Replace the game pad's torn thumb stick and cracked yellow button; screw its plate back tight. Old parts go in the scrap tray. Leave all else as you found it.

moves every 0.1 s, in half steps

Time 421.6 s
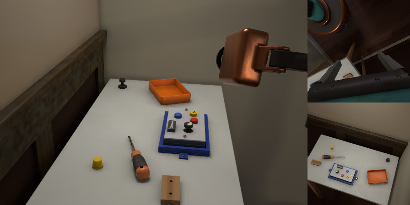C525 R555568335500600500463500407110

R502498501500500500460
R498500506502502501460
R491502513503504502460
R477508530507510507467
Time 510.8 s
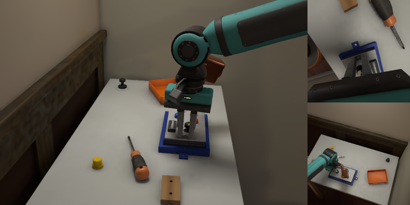C525 R521608436499600500405499532017

R501498498501634498500
R503498499499632497500
R502498501498630499500
R502498501498610499500
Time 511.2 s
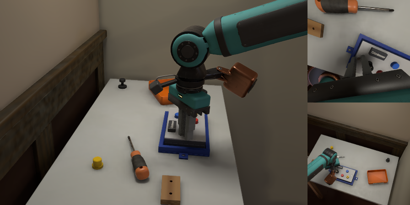C525 R521608436500600500458500591017

R501496498500586500500
R501498498500550500500
hold
hold
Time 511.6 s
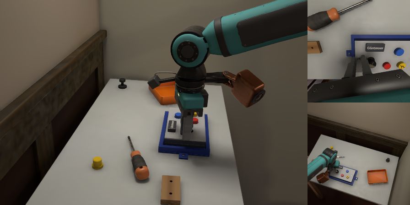C525 R521608436500600500487500599017

hold
R503496499500498500483
hold
hold
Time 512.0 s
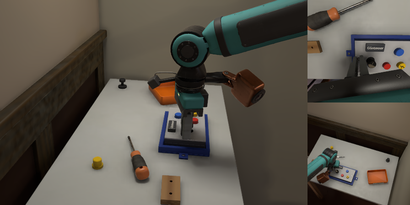C525 R521608436500600500486500599007

hold
R501498498500496500500
R501498498500478500500
R501498498500452500500
R503498499500416500500
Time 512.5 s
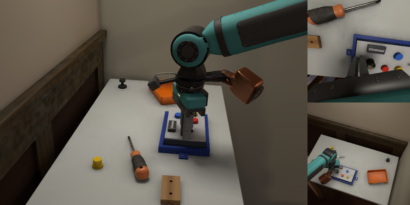C525 R521608436500600500469500595007

R503496499500388500500
R503496499500372500500
R503498499500368500500
R503498499500366500500
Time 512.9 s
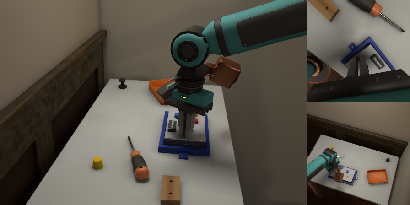C525 R521608436500600500412500547007

R503498499500366500500
R503498499500366500500
R503498499500366500500
R503498499500366500500
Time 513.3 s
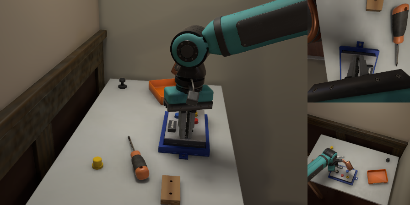C525 R521608436500600500406500466007

R503498499500366500500
R503498499500366500500
R503498499500366500500
R503498499500366500500
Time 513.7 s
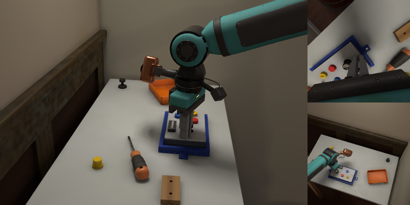C525 R521608436500600500461500408007

R503498499500366500500
R503498499500366500500
R503498499500366500500
R503498499500366500500
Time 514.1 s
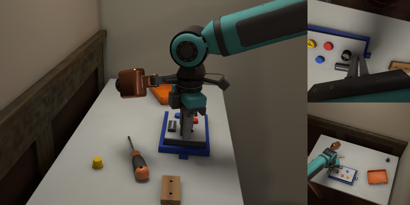C525 R521608436500600500541500409007

R503498499500366500500
R503498499500366500500
R503498499500366500500
R503498499500366500500
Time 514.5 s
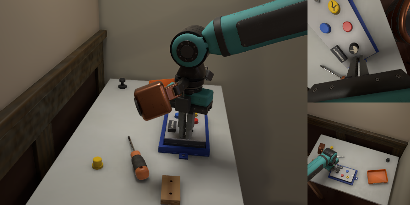C525 R521608436500600500595500468007

R502498501500368500500
R502498501500368500500
R502498501500370500500
R502498501500388500500
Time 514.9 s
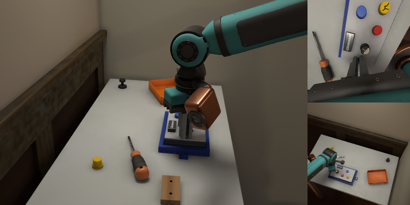C525 R521608436500600500589500546007

R502498501500414500500
R502498501500450500500
hold
hold
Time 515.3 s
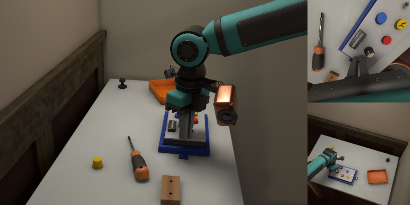C525 R521608436500600500571500571007

hold
R503498499500500500510
hold
hold
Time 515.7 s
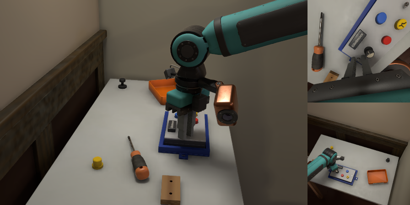C525 R521608436500600500571500571017

hold
R501496498500504500500
R501496498500524500500
R500498500500550500500
R502498501500584500500
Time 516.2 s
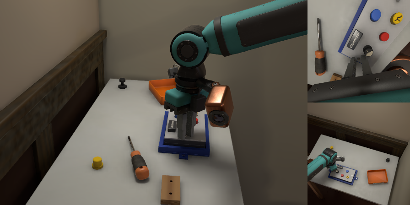C525 R521608436500600500582500557017

R502498501500610500500
R503498499500628500500
R503498499500634500500
R501498498502634501500
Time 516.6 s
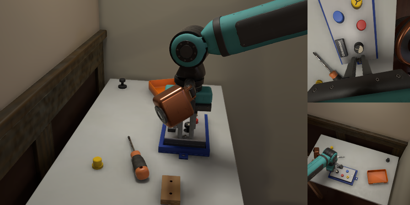C525 R521608436501600500599499484017

R501496498502634501500
R501496498502634501500
R503498499501634503500
R502498501501634503500
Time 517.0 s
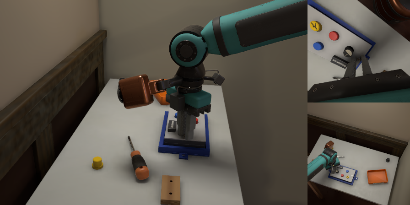C525 R521608436501600500555500417017

R503498499502634501500
R501498498500634500500
R501498498500634500500
R500498500502634501500
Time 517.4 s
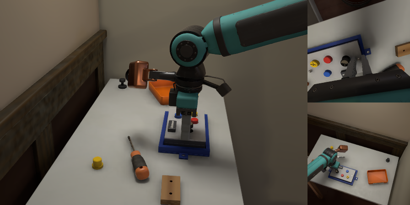C525 R521608436500600499476499403017

R502498501502634501500
R503498499503634499500
R503498499500634500500
R501498498500634500500
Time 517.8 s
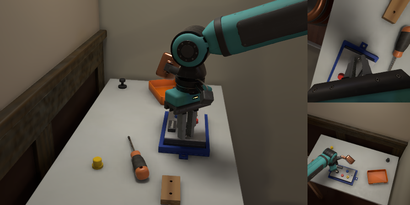C525 R521608436500600500412499452017

R500498500500634500500
R500498500501634498500
R503498499501634498500
R503498499500634500500
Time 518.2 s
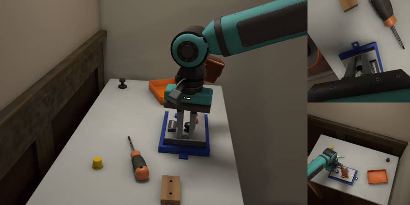C525 R521608436500600500405500532017

R503496499500634500500
R500496500498634499500
R500498500498630499500
R501498498498610499500
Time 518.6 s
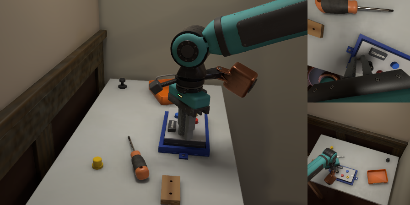C525 R521608436500600500458500591017

R503498499500584500500
R503498499500550500500
hold
hold
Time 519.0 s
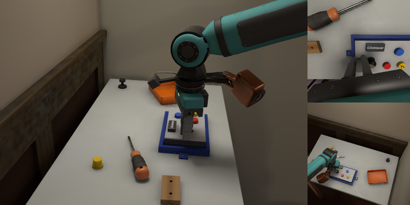C525 R521608436500600501487499599017

hold
R501496498500498500483
hold
hold
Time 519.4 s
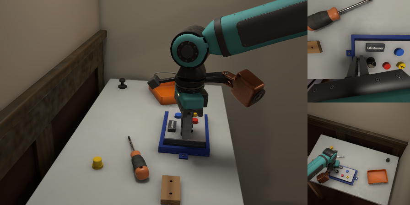C525 R521608436500600500486500599007

hold
R502498501500496500500
R502498501500478500500
R502498501500452500500
R503498499500416500500
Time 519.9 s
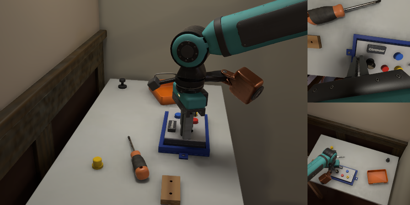C525 R521608436500600500469500595007

R503498499500390500500
R503498499500372500500
R501498498500368500500
R501498498500366500500
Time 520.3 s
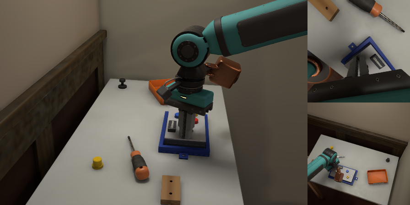C525 R521608436500600500412500547007

R503498499500366500500
R503498499500366500500
R503498499500366500500
R503498499500366500500
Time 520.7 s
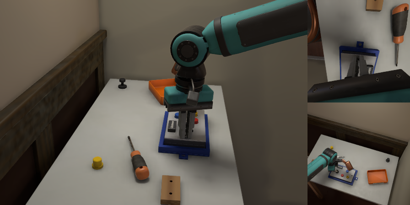C525 R521608436500600500406500467007

R503498499500366500500
R503498499500366500500
R503498499500366500500
R503498499500366500500
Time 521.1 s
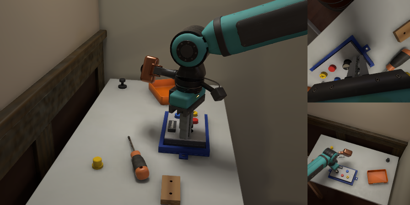C525 R521608436500600500460500408007

R503498499500366500500
R503498499500366500500
R503498499500366500500
R504498501500366500500
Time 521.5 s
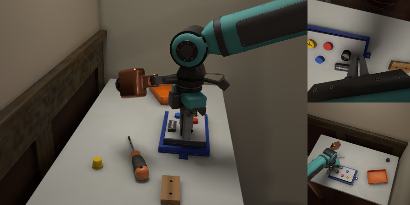C525 R521608436500600500541500409007

R504498501500366500500
R504498501500366500500
R503498499500366500500
R502498501500366500500
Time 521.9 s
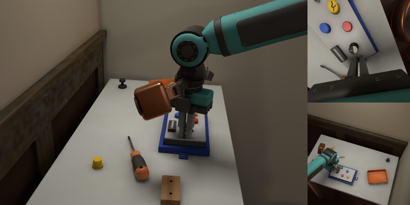C525 R521608436500600500595500468007

R502498501500366500500
R502498501500366500500
R502498501500370500500
R502498501500390500500
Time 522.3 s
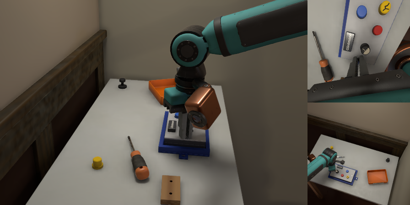C525 R521608436500600500588500547007

R502498501500416500500
R502498501500450500500
hold
hold
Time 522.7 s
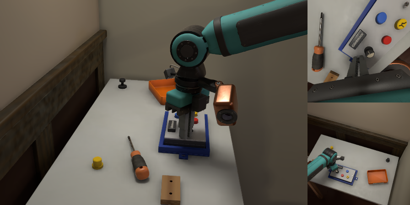C525 R521608436500600500571500571007

hold
R503498499500500500510
hold
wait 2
R501498498500504500500
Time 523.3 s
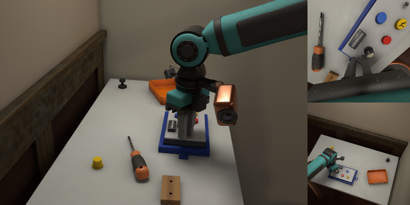C525 R521608436500600500571500571017

R501498498500524500500
R500498500500550500500
R502496501500584500500
R502496501502610501500
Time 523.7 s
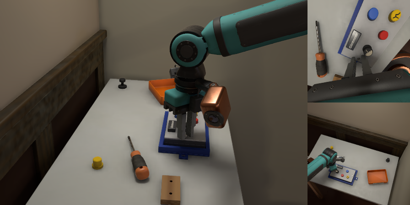C525 R521608436501600500586500551017

R503496499502628501500
R501498498502634501500
R503498499499634502500
R503498499499634502500
